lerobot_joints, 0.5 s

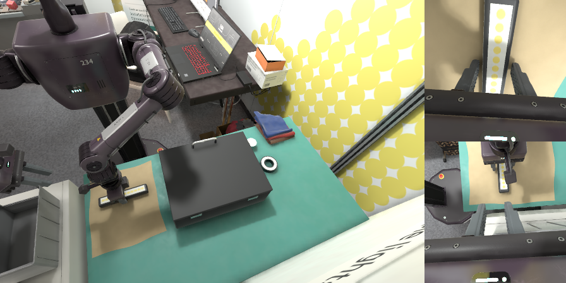R joints 100 68 -83 119 -77 28 59, 418 -169 240, 0 50 -87, 100 0 0, 28. L joints 100 5 -120 91 -61 9 85, 446 -10 23, 0 1 -100, -100 1 0, 50. Torso joints 680. Base. Camera 846 170 848, -52 25 -82, 37 93 6
{"right_j1.pos": 99.8, "right_j2.pos": 68.4, "right_j3.pos": -82.9, "right_j4.pos": 119.4, "right_j5.pos": -76.5, "right_j6.pos": 28.5, "right_j7.pos": 59.1, "right_grip.pos": 26, "left_j1.pos": 99.7, "left_j2.pos": 5.1, "left_j3.pos": -119.9, "left_j4.pos": 90.7, "left_j5.pos": -61.1, "left_j6.pos": 9.1, "left_j7.pos": 84.7, "left_grip.pos": 45, "t1.pos": 680.5, "forward.pos": 0.0, "left.pos": 0.0, "turn_left.pos": 0.0}

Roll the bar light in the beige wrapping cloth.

{"right_j1.pos": 108.8, "right_j2.pos": 65.0, "right_j3.pos": -91.1, "right_j4.pos": 124.8, "right_j5.pos": -76.2, "right_j6.pos": 26.2, "right_j7.pos": 66.6, "right_grip.pos": 26, "left_j1.pos": 104.0, "left_j2.pos": 7.9, "left_j3.pos": -116.9, "left_j4.pos": 94.4, "left_j5.pos": -63.9, "left_j6.pos": 11.8, "left_j7.pos": 85.9, "left_grip.pos": 41, "t1.pos": 680.0, "forward.pos": 0.0, "left.pos": 0.1, "turn_left.pos": 0.0}
